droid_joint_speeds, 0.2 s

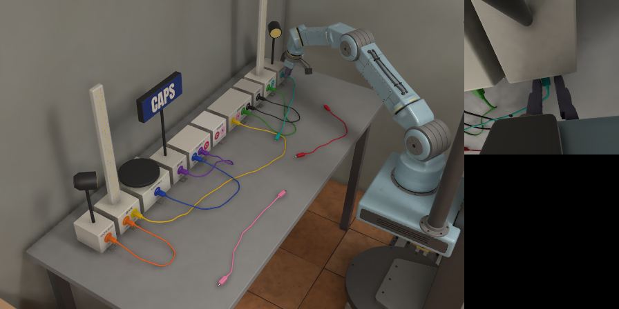R joints 24 60 -2 57 -7 61 -46, 718 -285 52, 23 0 -97, 0 -100 0, 19. Torso joints 465. Base. Camera -159 1543 1286, 41 -65 -64, -84 -54 1

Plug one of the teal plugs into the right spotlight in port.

[0.08, -0.21, 0.10, 0.23, -0.05, 0.03, -0.30, 0.74, -0.001, 0.000, 0.000, 0.00]
